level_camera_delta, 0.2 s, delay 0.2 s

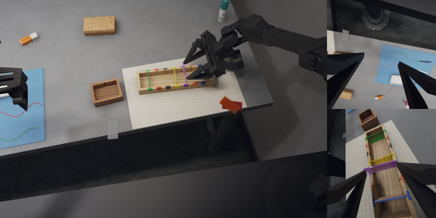R 78 709 472, -68 72 -15, -11 11 99, 59. L -346 558 270, 4 100 -4, -99 3 -13, 66. Camera 767, 0 90 43, 100 0 0

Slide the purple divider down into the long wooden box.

R499501501501500501496 L500500500
